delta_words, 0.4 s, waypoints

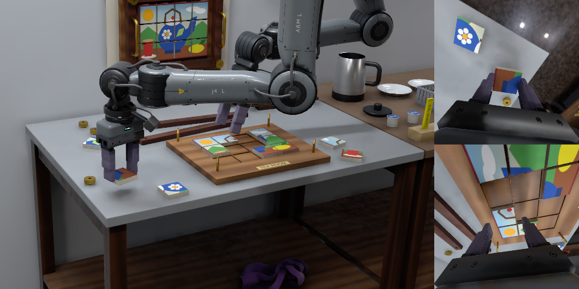R 51 641 1762, -26 96 -14, 47 0 -88, 64. L -190 650 1461, 0 100 0, -70 0 -71, 52. Base. Camera 707, 1 37 93, 100 -3 0

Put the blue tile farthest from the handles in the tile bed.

R right 65 up 12 near 8 tipaway 1 cw 9 tipright 3 L right 88 up 26 away 62 cw 32 close 10 B500500500
